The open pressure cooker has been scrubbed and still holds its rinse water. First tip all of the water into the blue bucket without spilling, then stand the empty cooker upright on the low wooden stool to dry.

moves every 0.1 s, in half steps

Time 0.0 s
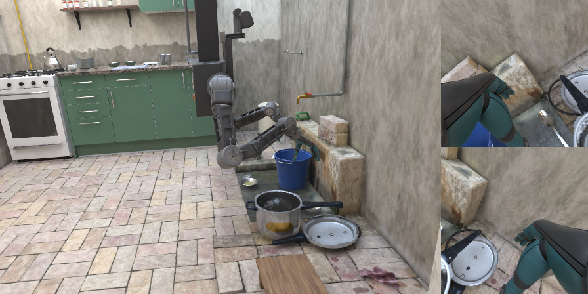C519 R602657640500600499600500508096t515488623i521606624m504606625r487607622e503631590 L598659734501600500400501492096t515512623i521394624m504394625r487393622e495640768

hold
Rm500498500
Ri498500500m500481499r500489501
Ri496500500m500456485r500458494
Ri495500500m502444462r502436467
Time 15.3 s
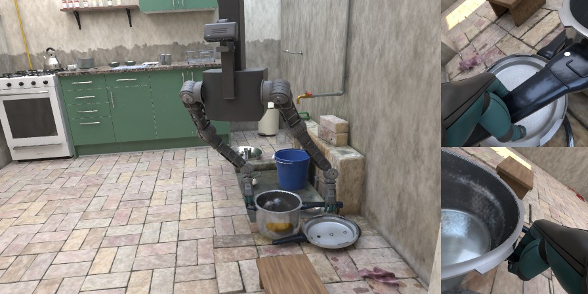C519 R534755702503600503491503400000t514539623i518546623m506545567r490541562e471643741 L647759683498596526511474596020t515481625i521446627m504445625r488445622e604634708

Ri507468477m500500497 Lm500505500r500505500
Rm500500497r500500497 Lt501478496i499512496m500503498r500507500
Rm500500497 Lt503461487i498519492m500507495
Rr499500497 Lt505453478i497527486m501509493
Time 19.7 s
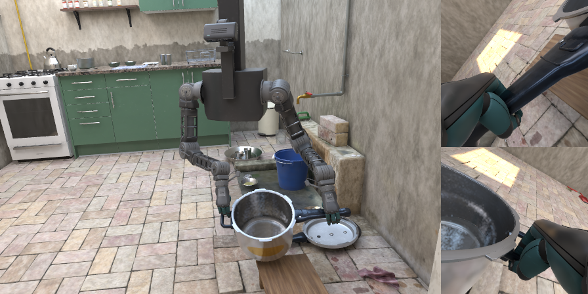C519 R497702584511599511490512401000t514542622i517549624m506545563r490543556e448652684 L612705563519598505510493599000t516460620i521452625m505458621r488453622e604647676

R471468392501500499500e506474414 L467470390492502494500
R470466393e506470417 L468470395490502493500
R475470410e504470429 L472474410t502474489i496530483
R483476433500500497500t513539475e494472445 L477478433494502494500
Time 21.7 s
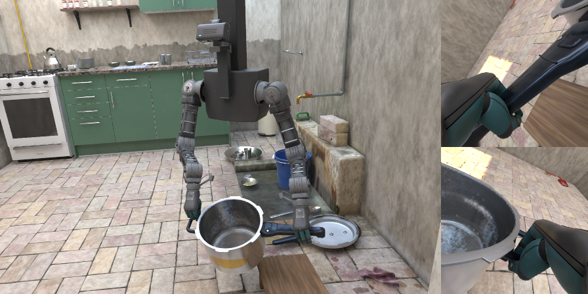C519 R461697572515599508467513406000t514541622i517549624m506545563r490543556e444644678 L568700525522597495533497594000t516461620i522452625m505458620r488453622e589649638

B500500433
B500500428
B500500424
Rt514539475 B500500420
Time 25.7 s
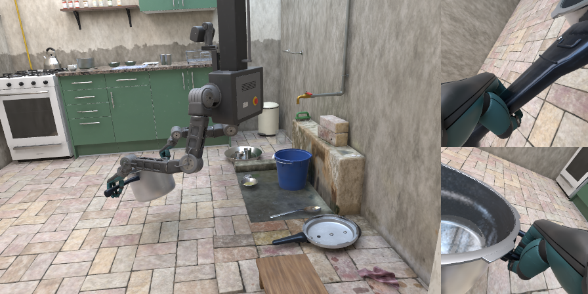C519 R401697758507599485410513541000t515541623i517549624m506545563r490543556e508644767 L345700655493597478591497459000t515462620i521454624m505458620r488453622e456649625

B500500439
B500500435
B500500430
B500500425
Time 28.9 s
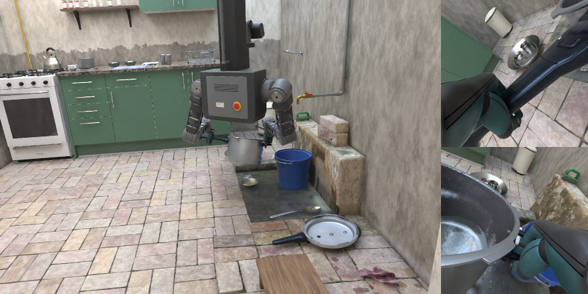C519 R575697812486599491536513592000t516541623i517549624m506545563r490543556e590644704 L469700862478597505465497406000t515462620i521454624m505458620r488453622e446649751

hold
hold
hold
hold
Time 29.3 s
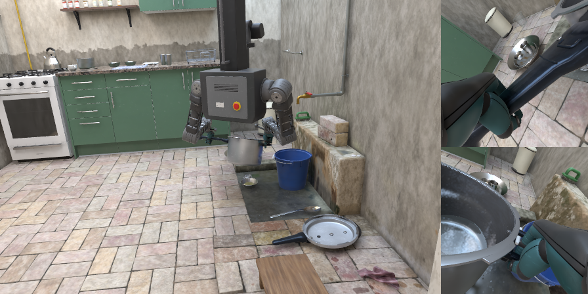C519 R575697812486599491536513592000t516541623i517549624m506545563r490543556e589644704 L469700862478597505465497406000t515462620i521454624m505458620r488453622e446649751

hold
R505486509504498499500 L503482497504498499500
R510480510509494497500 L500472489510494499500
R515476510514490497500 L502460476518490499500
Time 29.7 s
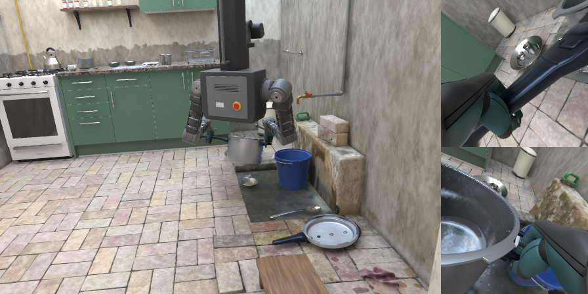C519 R576696813487599495533510594000t516541623i517549624m506545563r490543556e590644703 L468698860478597508468500405000t515462620i521454624m505458620r488453622e446650748

R520472509518488496500 L504452463524488499500
R527468511524484496500 L505440451530486499500e484500413
R531464515530482496500 L508430442537484501500e462490409
R534462518533482499500 L511422439540482501500e457482408
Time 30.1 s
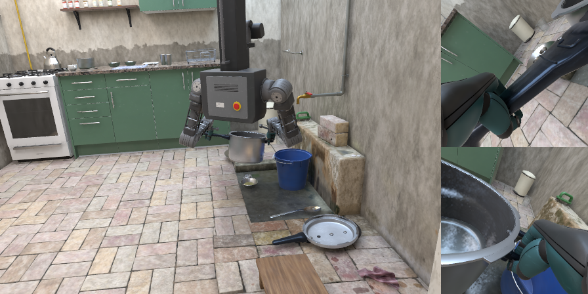C519 R582692815489599510522492597000t516540623i517549624m506545563r490543556e596645698 L469687849477594524478520404000t515462620i521454624m505458620r488453622e443650733

R532462519533482499500 L514420439541482502500e468478412
R532460519532484502500 L520418437541484505500e475476419
R535462519532484502500 L526418434539484507500e478474427
R535460519534484504500 L531414434539486509500e477474439
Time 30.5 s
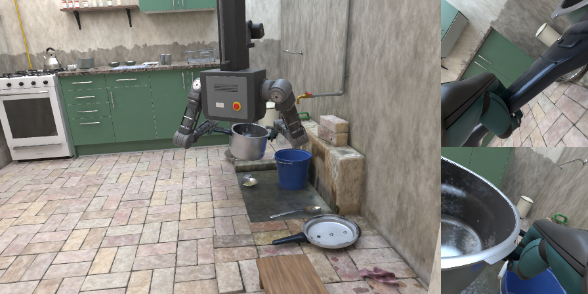C519 R588686818486594530510471595000t516540623i517549624m506545563r490543556e604645692 L472671836471585544489543410000t515462620i521454624m505458620r488453622e437646717

R532460519534484506500 L534412434539486512500e473474457
R531462521534486509500 L538410436541486514500e469476477
R531462521534488512500 L541410436541488516500e488486479
R528462520532488513500i509465475 L548408437538488519500e496494490
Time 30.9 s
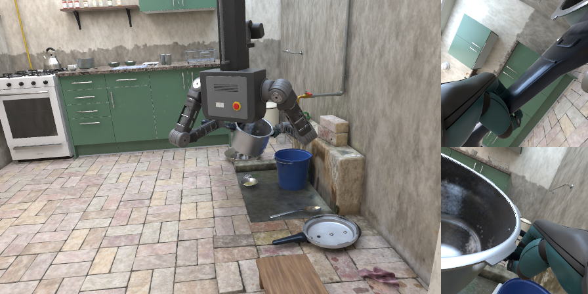C519 R593680822476584549504450586000t516540623i517548624m506545563r490543556e615640689 L478654823459568560493563423000t515462620i521454624m505458620r488453622e433641710

R529466519531490515500 L554410438536490521500e503504506
R533466521528492515500 L561410442535492522500e512508510
R533468521525494518500e564414550 L562412446532492525500e531518506
R533468521525496520500t506541475i509463473e533438543 L565412452531492526500e531524526
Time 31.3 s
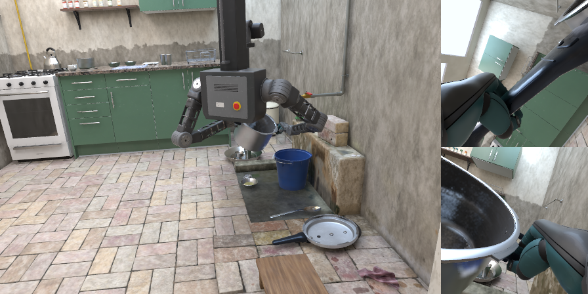C519 R599674825465570563506435576000t516540623i517549624m506545563r490543556e631624696 L489636811446548569488577437000t515462620i521455623m505458620r488453622e436643710

R528476518522496520500 L566414453528494529500e526528544
R525476515521496522500 L566414456525496529500e531528547
R525478515519496523500 L567412461522496529500t503475490i495532478e540530556
R527480513518498524500 L573412466516498529500t504472488i495530478m501505497e552530558
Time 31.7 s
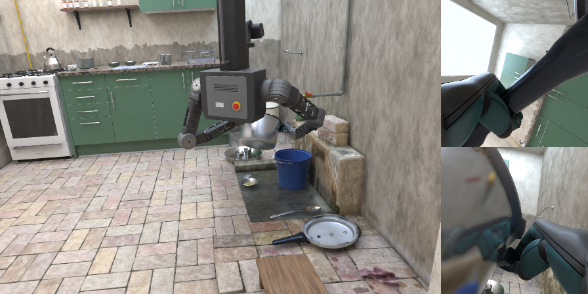C519 R603671827453554570515426566000t511542622i517548624m506545563r490543556e631619703 L501618801437525574475583451000t513463621i521458622m505458621r488453622e442648719

R527480516515500524500t511539476 L581412475513498529500t505469486i496528479e559530568
R522484517511502526500t512539476 L582412488509498530500t506468485i496527480m501506497e569526578
R515488519509502527500 L584412498508498531500t507468485e574520598
R510496516505504528500 L582416508503500533500t508463479i497519488m501507497e581512611
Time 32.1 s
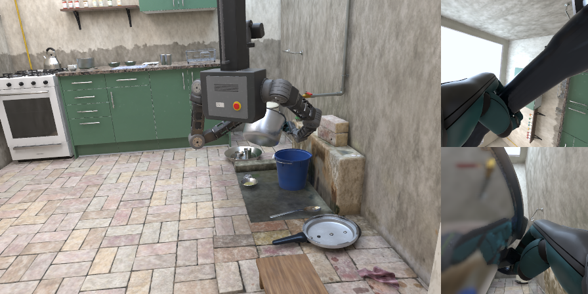C519 R608669830446539575530426560000t511541622i517547623m506545563r490543556e627621707 L517601798433506574458580457000t513462622i520458622m504458621r488453622e455653735

R508502512502504528500 L585424513499500531500i497520487e585502615
R506508506498506527500t510539476 L580436520495500527500m501508496e584490605
R506510503495504521500 L573442521492500524500t507465480m501509495e576484588
R500506503495504515500 L556460524493500518500e561486558
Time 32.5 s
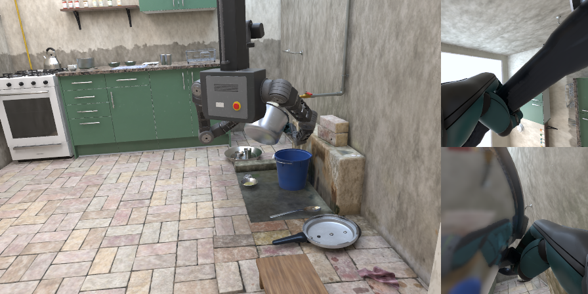C519 R609672830442529576544433560000t510543622i517547623m506545563r490543556e622624710 L531588800434495575444570456000t514459621i521455624m504458623r488453622e469652755

R497504506497502511500 L541470522493500513500e546488542
R493500507497502506500 L524488519e528492523
R493494507 L512494513497498503500
Lm501509494
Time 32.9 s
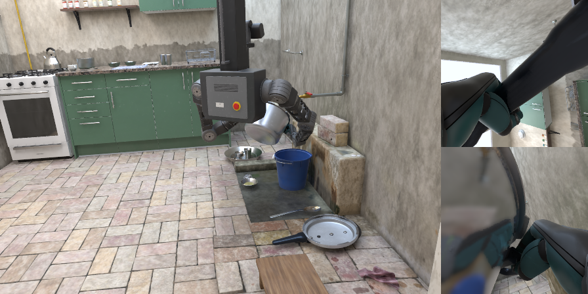C519 R609673831442528576548437560000t509543621i517547623m506545563r490543556e621625710 L534585802434493575441567455000t514459621i521455624m504458623r488453622e474650761

R497490503501500499500
L508500506497498500500
Li497523486m501508495
L507500507t505473486i498518490m500506497
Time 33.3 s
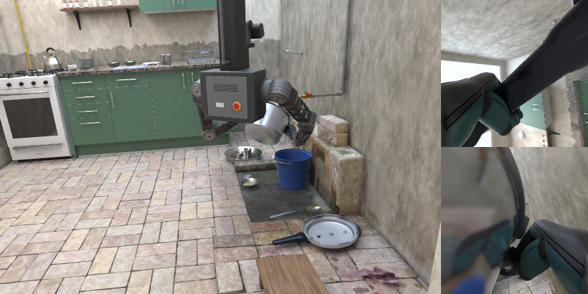C519 R609673830442528576549437560000t509543621i517547623m506545563r490543556e621625710 L534585802435493575441567455000t514459621i521455624m505458623r488453622e474650761

R503492506500500500500 L501498504500500500500t503481490i499514492m500503498
Lt502489495i500509496m499501500
R500494503 Lt500497498i501505498m498498501
Lt499506501i501499500m499496502
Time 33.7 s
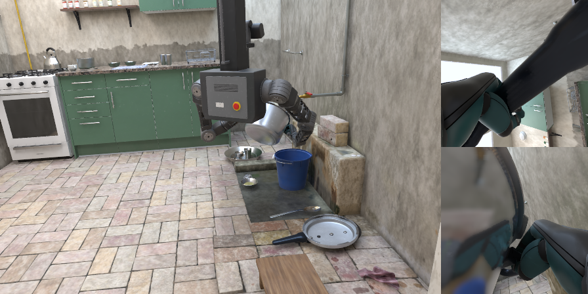C519 R609673830441527576549437560000t509544621i517547623m506545563r490543556e621625710 L533585802436492576440567456000t515461621i524455624m503457624r488453622e473650762

Li498497501m499496502
hold
Lt501487496i499506497m501503499
Lt504469487i497517491m502508495
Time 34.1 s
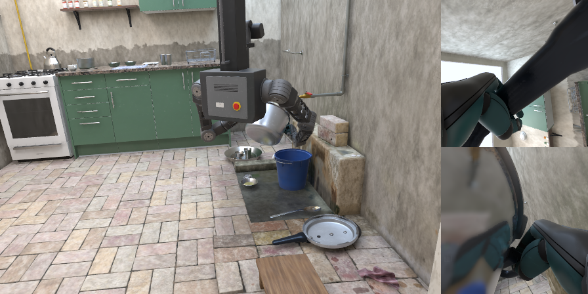C519 R609673830441527576549437560000t509544621i517547623m506545563r490543556e621625710 L534585802436491576440567457000t514464621i522456623m503455625r488453622e473650762

Lt506458477i496523486m502512492
Lt505465481i497519489m501509494
Lt505475487i499516491m501506496
Lt503484492i500511494m499505497
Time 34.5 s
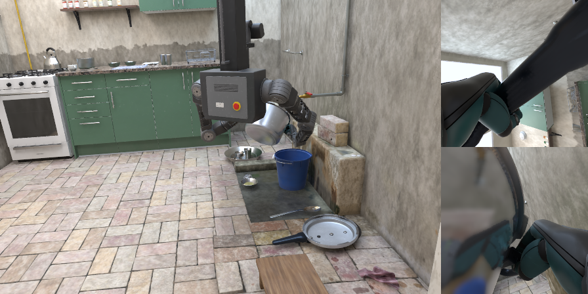C519 R609673830441527576550437560000t509544621i517547623m506545563r490543556e621625710 L533585802435492576440567456000t514459620i520454624m507455624r488453622e473650762

Lt501492496i501507497m497502499
Lt500500499i503502499m497500500
Lt501507502i504498502m500497502
hold
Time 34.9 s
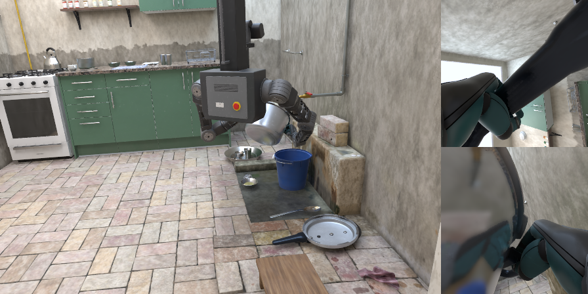C519 R609673830441527576550437560000t509544621i517547623m506545563r490543556e621625710 L533585802436492576440567456000t514466621i523453624m503454625r488453622e473650762

hold
Lt502481493i499509496m501505497
Lt504464483i497520489m502510493
Lt506459477i495522487m502512492
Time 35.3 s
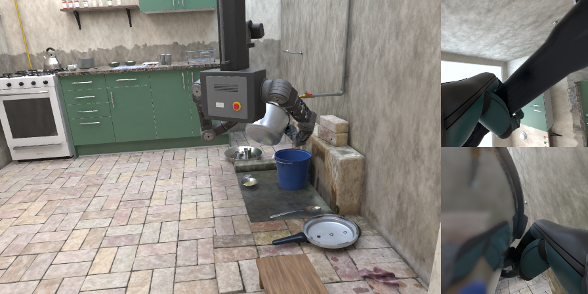C519 R610673830441527576549438560000t509545621i517547623m506545563r490543556e621625710 L533585802436492576440567456000t514460619i522456623m504456624r488453622e473650762

Lt505469484i496516491m501508495
Lt504478489i499514492m500507496
Lt502486494i500510495m499504498
Lt501494497i501505498m498502499
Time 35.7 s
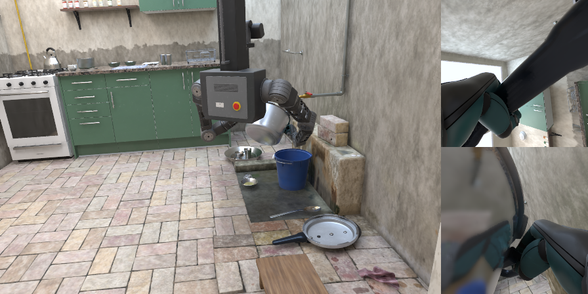C519 R610673830441527576550438560000t509545621i517547623m506545563r490543556e621625710 L533585802436492576440567456000t512460620i517454624m504455624r488453622e473650762

Lt501502500i505501500m498499501
Lt501508502i506497502m500497502
Lm500497502
Lt500503502i500498501
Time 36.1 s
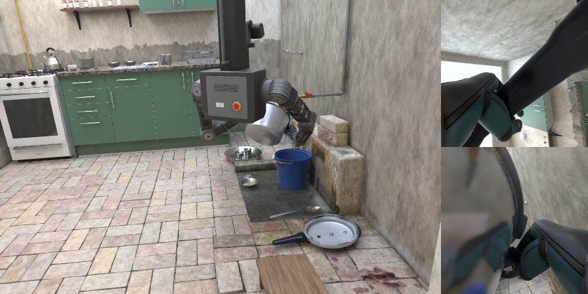C519 R609673830441527576550438560000t508545620i517547623m506545563r490543556e621625710 L533585802436492576440567457003t514470622i523451625m503453626r488453622e473650762

Lt502480494i498511495m501505497
Lt505463483i496521488m502511493
Lt506458477i495522486m502512491
Lt505469483i496514491m501508494
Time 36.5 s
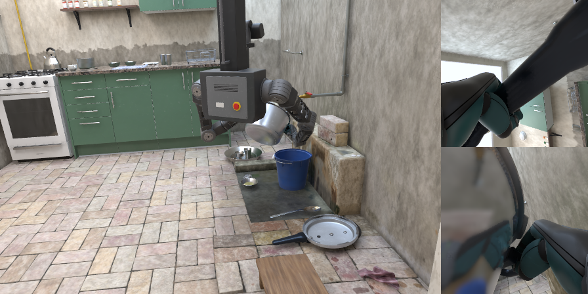C519 R610673830441527576550438560000t509545620i517547623m506545563r490543556e621625710 L533585802436492576440567456000t513458619i521457623m505455624r488453622e473650762

Lt504478489i499513493m500507496
Lt503486494i500509496m499505498
Lt502494497i502504498m498502499
Lt501502500i505500500m497500500
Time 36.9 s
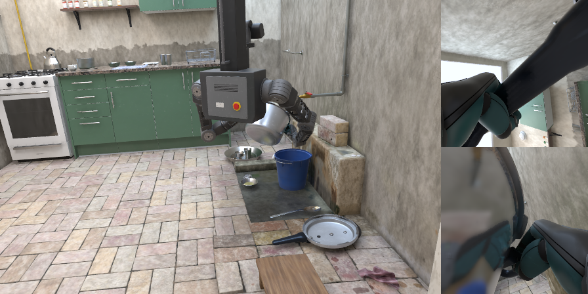C519 R610673830441527576550438560000t508545620i517547623m506545563r490543556e621625710 L533585802436492576440567456000t512460619i520455623m503455624r488453622e473650761

Lt501508502i506497502m500497502
Lt500507502
Lt500503502i500498501m500499501
Lt503480494i497510495m501506496
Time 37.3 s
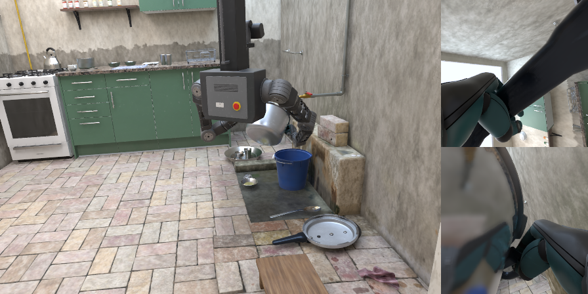C519 R610673830441527576550438560000t508545620i517547623m506545563r490543556e621625710 L533585802436492576440567457003t513470622i523452625m503453626r488453622e473650762

Lt505463484i496520489m501511493
Lt507458478i495522487m502512492
Lt505468483i497517490m500509495
Lt504477488i499514492m498507496
